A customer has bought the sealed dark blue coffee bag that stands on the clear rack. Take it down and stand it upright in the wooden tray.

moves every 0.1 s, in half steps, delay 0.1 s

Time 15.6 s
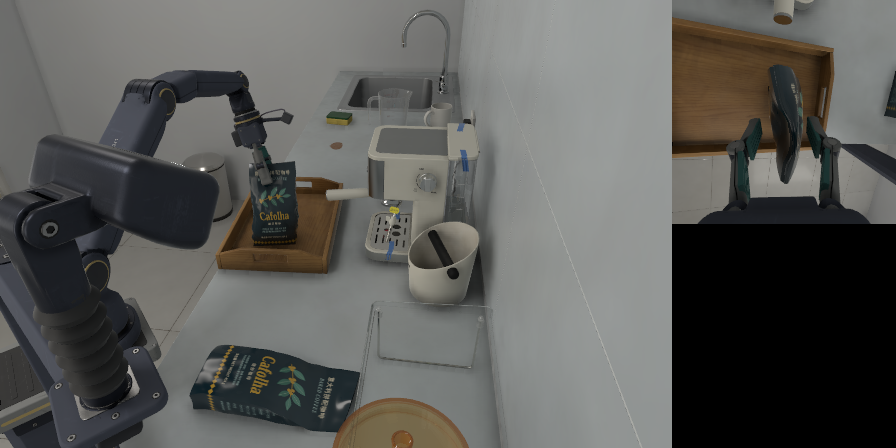C533 R455633514526594477499476403058e416565458

R496472505
R496456505501500502500
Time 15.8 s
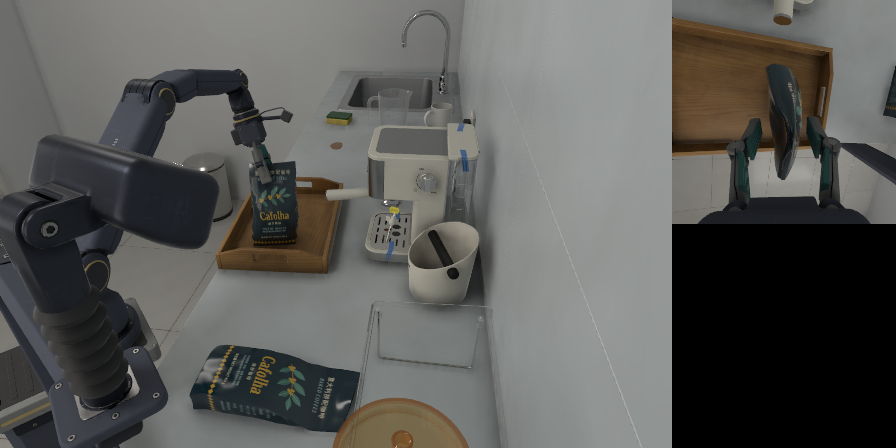C533 R454631515526594477499476403059e416565458

R495440503505502504500
R498428504510502508500
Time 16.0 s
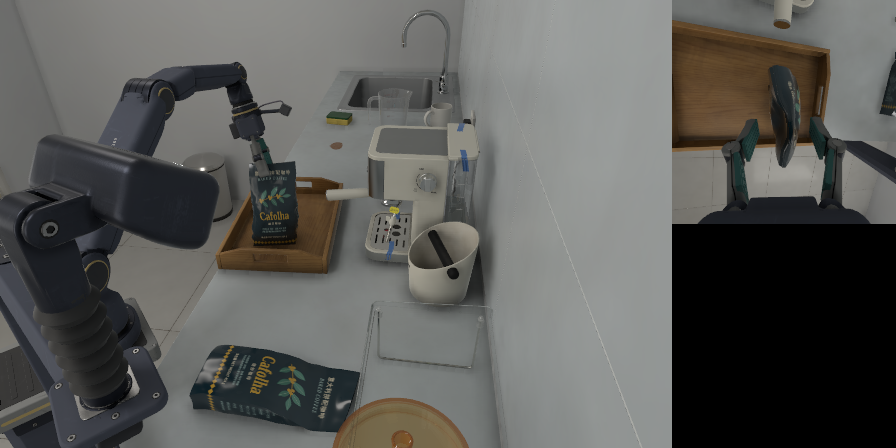C533 R454625515525594477499477403073e416564457

R499424503515502512500
R498432501516502511500
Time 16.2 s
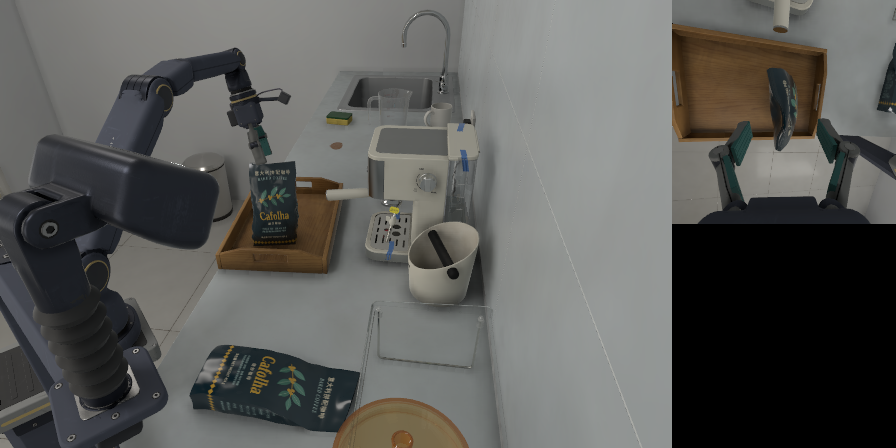C533 R453616516521596482499482402090e417561455

R498452501512502509500
R500472500506502506500
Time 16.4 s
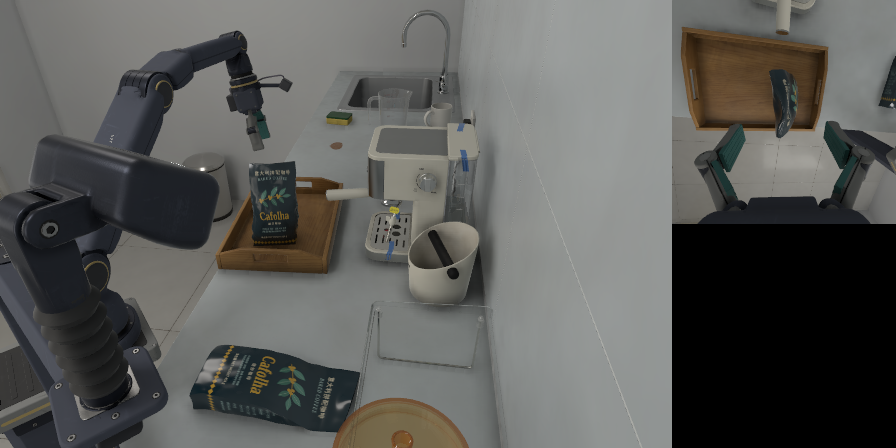C533 R453611516518597487499486401096e417560454

hold
hold
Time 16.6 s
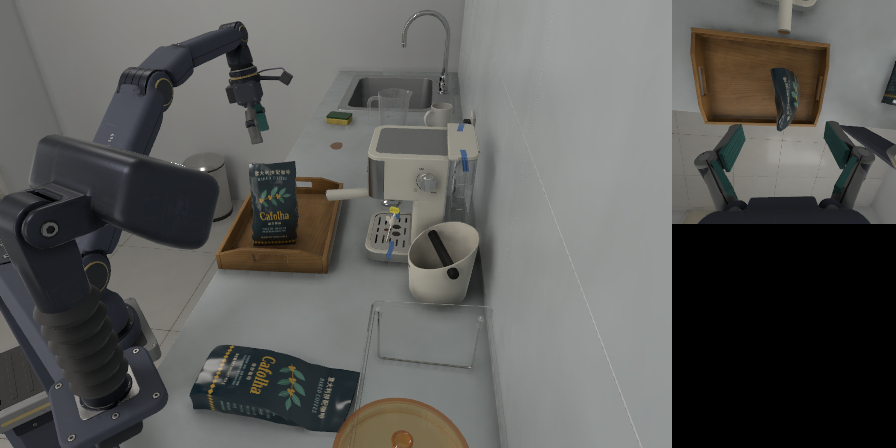C533 R453607516515598489499489401096e418559453

hold
hold
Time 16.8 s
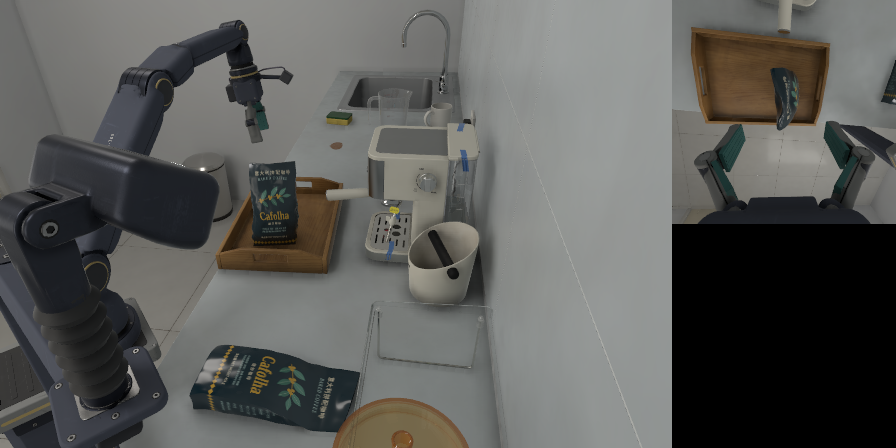C533 R453607516515598489499489401096e418559453

hold
hold
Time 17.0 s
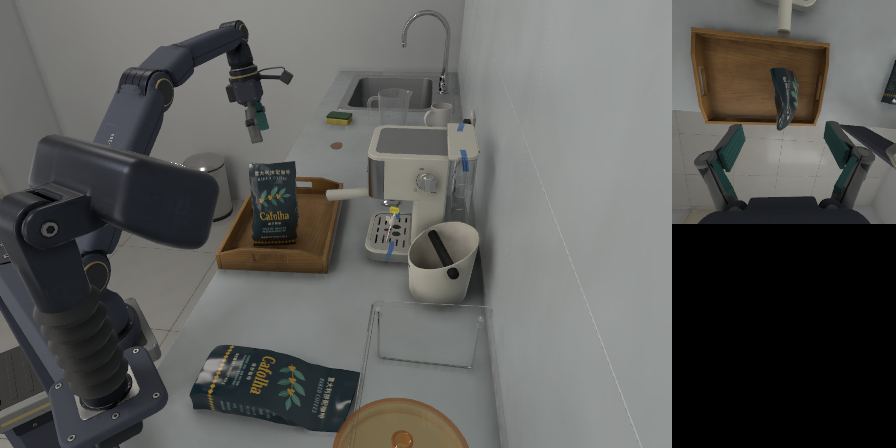C533 R453607516515598489499489401096e418559453

hold
hold
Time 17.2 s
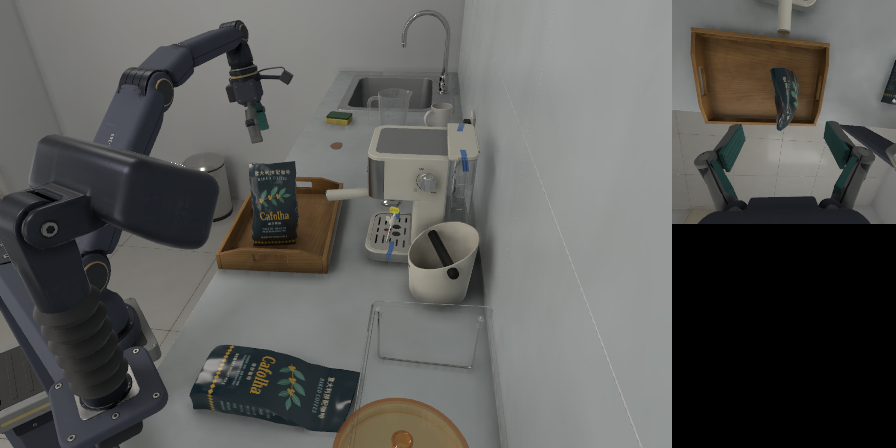C533 R453607516515598489499489401096e418559453

hold
hold
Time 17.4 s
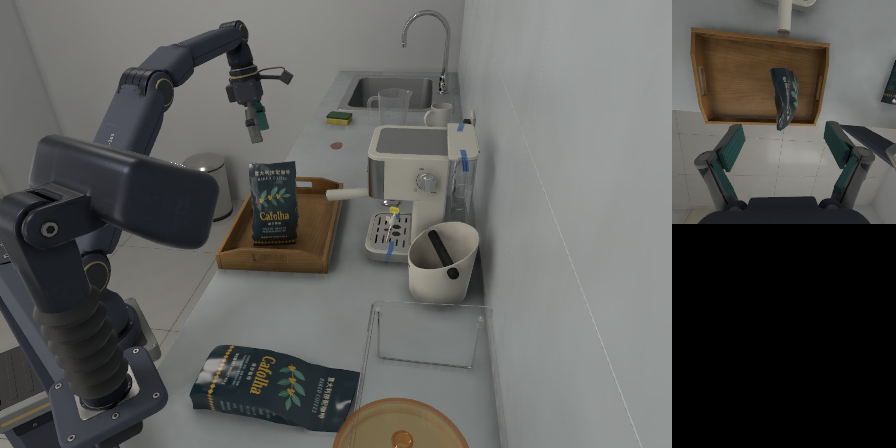C533 R453607516515598489499489401096e418559453

done
